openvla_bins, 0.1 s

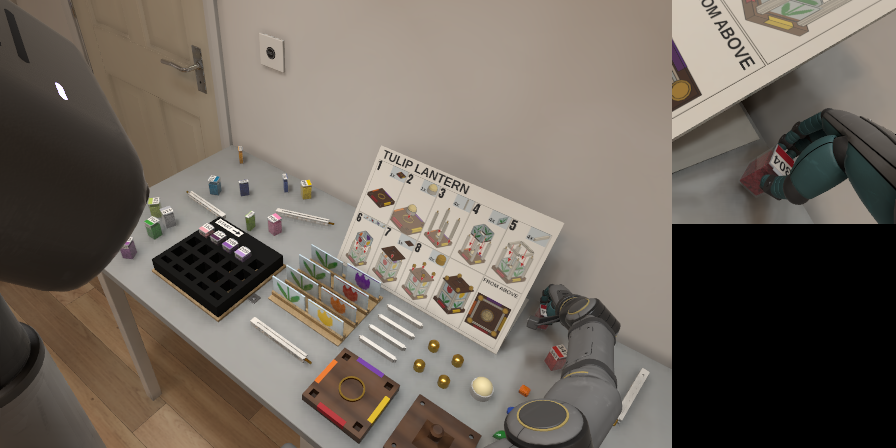R 444 187 992, 2 59 81, 25 -79 56, 23, tips 13 21 104, 18 56 105, 3 56 105. Base. Camera 1627, 5 -76 -65

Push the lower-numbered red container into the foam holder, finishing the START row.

129 111 113 128 128 128 26 128 128 128 128 128 128 128 128 128 128 128 128
